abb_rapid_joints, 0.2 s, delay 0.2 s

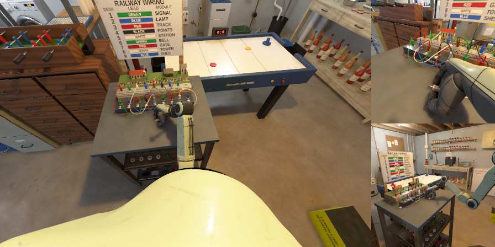R joints -14 15 108 35 -91 2, 546 284 -1, -27 42 -87, 83 55 0, 10, tips 22 35 129, 23 77 131, 8 52 89, -14 48 80. Torso joints 548. Base. Camera 101 15 668, 57 12 -81, 20 -98 0
MoveAbsJ [-13.7,15.3,108.4,35.4,-91.4,1.9], vmax, fine, tool0;
g_MoveTo 10.5;
Set_thumb [22.3,35.1,128.8];
Set_index [23.3,77.4,130.5];
Set_middle [7.9,51.9,88.9];
Set_ring [-13.5,48.3,79.7];
Set_torso [548.2];
Set_base [0.0,0.0,0.0];

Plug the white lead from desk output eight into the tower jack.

MoveAbsJ [-11.9,16.1,106.7,36.5,-91.6,0.2], vmax, fine, tool0;
g_MoveTo 10.6;
Set_thumb [22.2,35.3,128.6];
Set_index [23.1,77.4,130.0];
Set_middle [7.9,52.1,89.9];
Set_ring [-13.5,48.3,79.8];
Set_base [-0.1,0.0,0.0];
